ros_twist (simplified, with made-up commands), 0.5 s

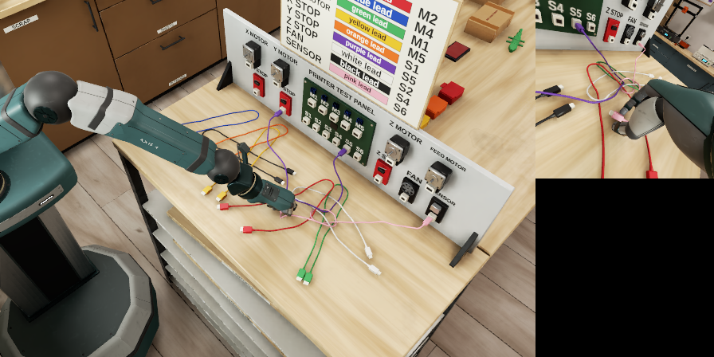R 540 524 15, -12 23 -97, 90 44 -1, 8, tips 16 30 124, 16 64 125, 7 43 68. Base. Camera 1023 33 1009, -45 42 -78, 69 73 -1

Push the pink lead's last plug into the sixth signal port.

twist: {linear: {x: -0.001, y: 0.000, z: -0.010}, angular: {x: 0.00, y: 0.00, z: 0.00}}
gripper: {position: 0.004}
thumb: {thumb_x: 0.000, thumb_y: 0.000, thumb_z: 0.000}
index: {index_x: 0.000, index_y: 0.000, index_z: 0.000}
middle: {middle_x: 0.000, middle_y: 0.000, middle_z: 0.000}
cmd_vel: {linear: {x: 0.000, y: 0.000}, angular: {z: 0.000}}
